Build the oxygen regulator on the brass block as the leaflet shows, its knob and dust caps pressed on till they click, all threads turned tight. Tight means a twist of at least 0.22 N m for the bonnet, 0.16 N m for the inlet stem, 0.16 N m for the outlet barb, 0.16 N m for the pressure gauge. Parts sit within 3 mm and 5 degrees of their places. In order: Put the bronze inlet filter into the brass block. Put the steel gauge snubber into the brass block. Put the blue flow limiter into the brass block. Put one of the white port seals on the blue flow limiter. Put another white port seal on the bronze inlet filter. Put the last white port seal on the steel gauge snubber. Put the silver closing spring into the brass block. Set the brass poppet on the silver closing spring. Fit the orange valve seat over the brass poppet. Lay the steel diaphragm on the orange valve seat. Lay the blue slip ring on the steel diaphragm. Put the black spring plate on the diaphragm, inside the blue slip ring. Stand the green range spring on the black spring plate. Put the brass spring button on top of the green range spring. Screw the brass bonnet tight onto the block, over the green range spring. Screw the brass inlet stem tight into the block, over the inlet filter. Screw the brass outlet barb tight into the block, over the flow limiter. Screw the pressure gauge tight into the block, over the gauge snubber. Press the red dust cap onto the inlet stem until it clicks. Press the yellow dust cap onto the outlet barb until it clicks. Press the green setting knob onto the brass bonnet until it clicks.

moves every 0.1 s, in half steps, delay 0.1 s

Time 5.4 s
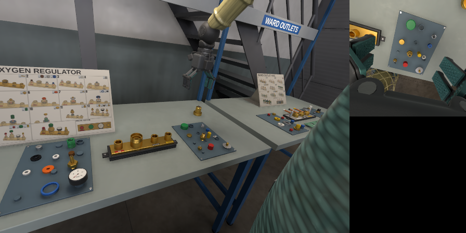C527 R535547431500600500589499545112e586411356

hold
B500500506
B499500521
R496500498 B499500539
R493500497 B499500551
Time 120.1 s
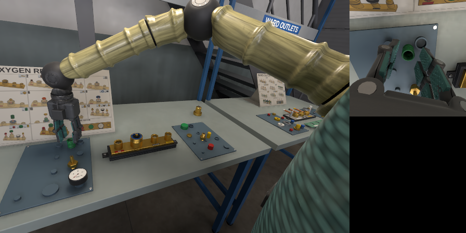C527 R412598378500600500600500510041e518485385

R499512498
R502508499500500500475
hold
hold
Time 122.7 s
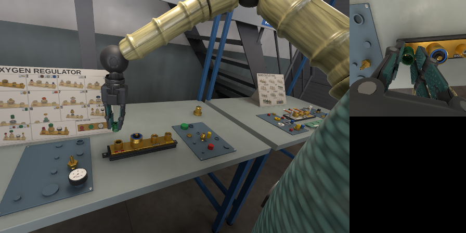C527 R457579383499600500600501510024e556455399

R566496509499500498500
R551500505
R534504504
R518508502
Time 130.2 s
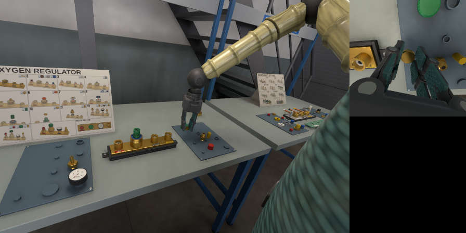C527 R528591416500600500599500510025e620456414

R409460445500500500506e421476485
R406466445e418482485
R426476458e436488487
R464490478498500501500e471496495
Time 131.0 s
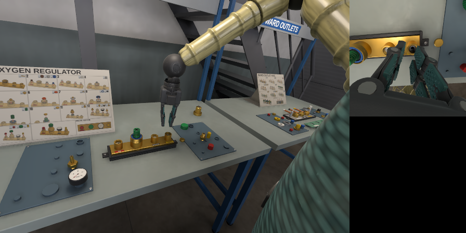C527 R504581402500600500600500510021e599450410

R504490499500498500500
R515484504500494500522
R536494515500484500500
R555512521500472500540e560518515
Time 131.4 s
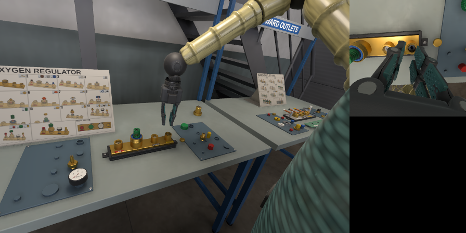C527 R504579402500600500599500511021e601449409

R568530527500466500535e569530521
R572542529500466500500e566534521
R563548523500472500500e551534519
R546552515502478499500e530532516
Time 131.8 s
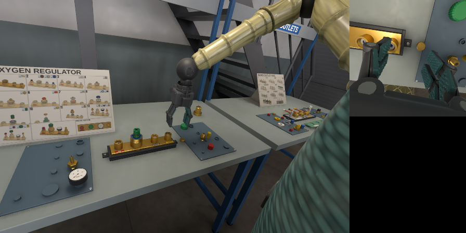C527 R519584408500600500594500534070e615454413

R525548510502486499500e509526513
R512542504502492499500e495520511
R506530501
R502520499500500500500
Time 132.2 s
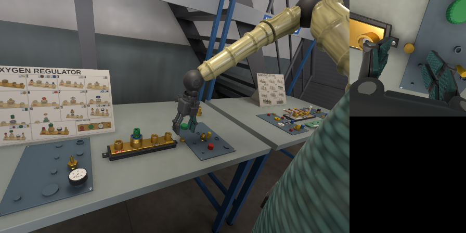C527 R525595411500600500589500545070e618461416

R499512498
R499508498
hold
hold
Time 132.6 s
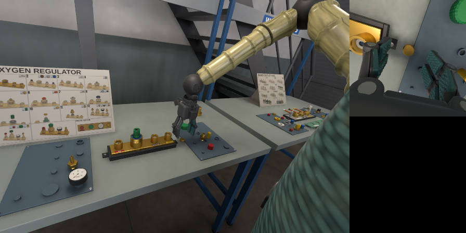C527 R526598410500600500589500545070e617462417

hold
R500510500500500500466
R501522502
R501528502
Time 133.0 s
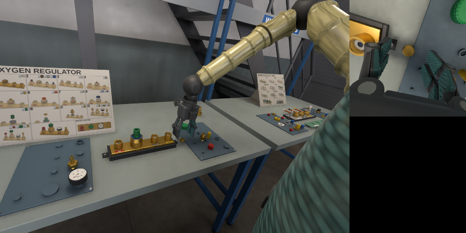C527 R526599410500600500589500545068e616462417

R500528500
R502522499e493514507
R500516500e497512507
R500508500
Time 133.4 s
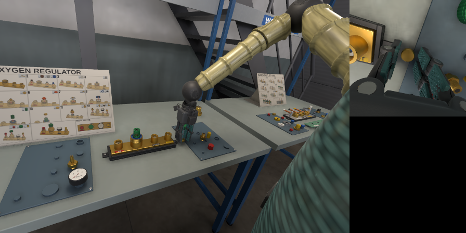C527 R526605411500600500589500545036e613465419

R499504498500500500481
hold
hold
hold
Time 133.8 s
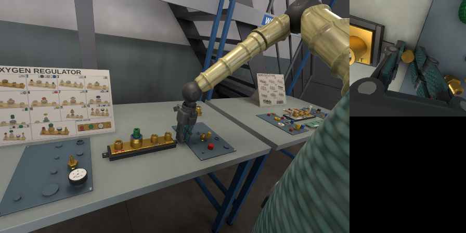C527 R526606411500600500589500545024e613466419

hold
hold
R500486500500500500490
R497470499
R488448493e514476488
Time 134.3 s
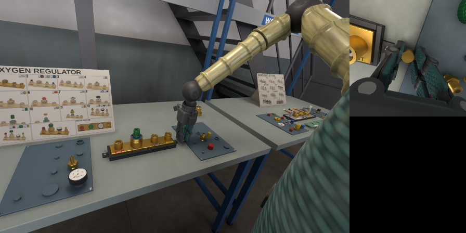C527 R526604411500600500589500545024e613465419

R474436486e506472487
R454430478e485466484
R436432468e462466482
R424440461e447468482
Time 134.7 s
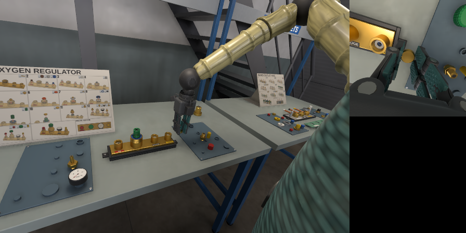C527 R519591407500600500589500545024e614459416

R419446458e437474481
R416454457e431478483
R414460456e427482481
R411468456e425486480
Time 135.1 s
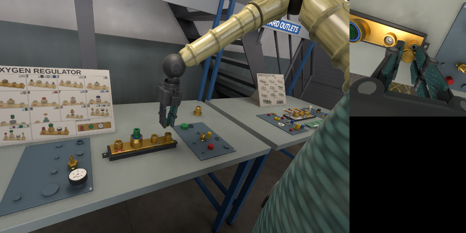C527 R501579399501600500589499545024e600453412

R411472456e425492480
R419478458e429496483
R431488464e437500484
R444498473e448504486
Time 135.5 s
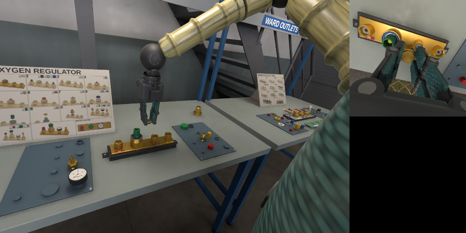C527 R483574390501600500589499545024e584451407

R456504477e457506490
R473508484
R487514492
R496512498
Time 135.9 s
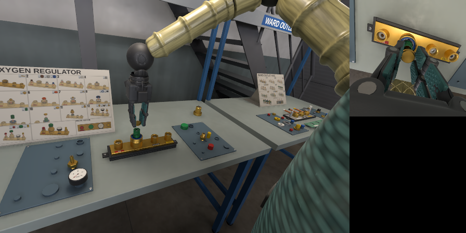C527 R475575385500600500589500545024e574452405

R498508501
hold
hold
hold
R502508499
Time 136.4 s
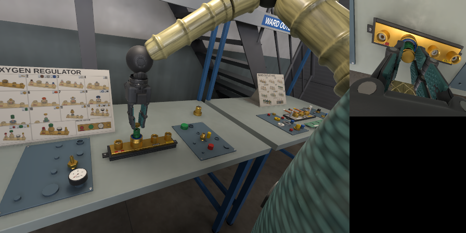C527 R475577386500600500589500545024e573452405

R502518499
R500518500
R500512500
R499508498
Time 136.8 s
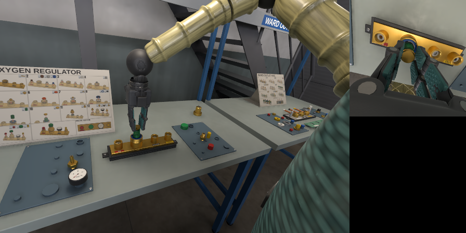C527 R475580386500600500589500545024e571453405

hold
hold
R500500500
hold
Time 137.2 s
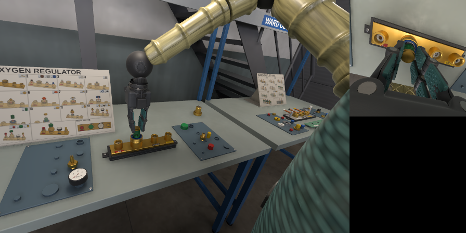C527 R475581385500600500589500545024e571454405

hold
R500500500500500500517
hold
hold
hold
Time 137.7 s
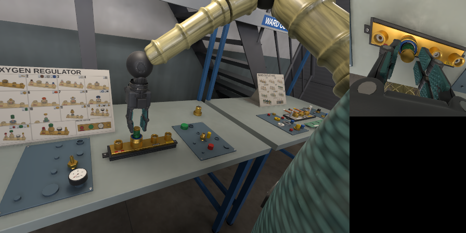C527 R475581386500600500589500545041e571454405

R499496498
R500484500e508498502
R505470504500496500500e521494503
R523472531500482500500e544500516
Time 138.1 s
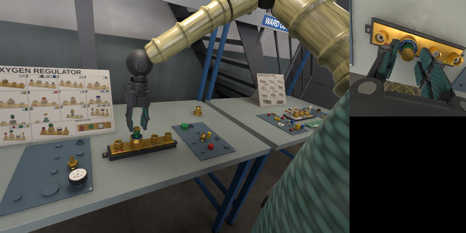C527 R475579386500600500589500545041e572454405

R544482560500466500500e569514531
R558494581500454500500e587526541
R566498588500450500504e593532539
R567498590500448500500e594534536
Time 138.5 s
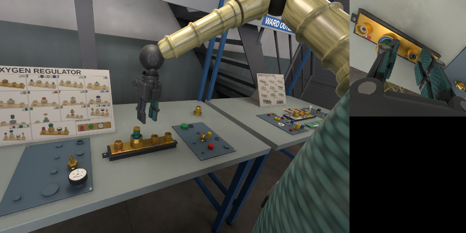C527 R483576396500600500577500564041e585456411

R567498590502448499511e592534530
R567500590503446501500e589534525
R567502590502446499510e586536522
R568502592502446499500e581536518
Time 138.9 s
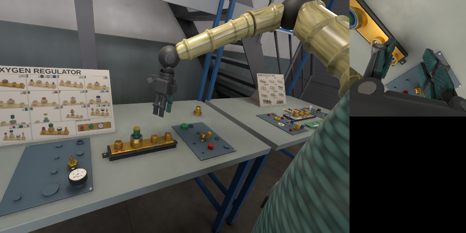C527 R497575416500600500546500589054e605464418

R567502590502448499510e576534514
R565500591503448501500e572534510
R566502588502446499507e568534508
R567502590502446499500e565534505
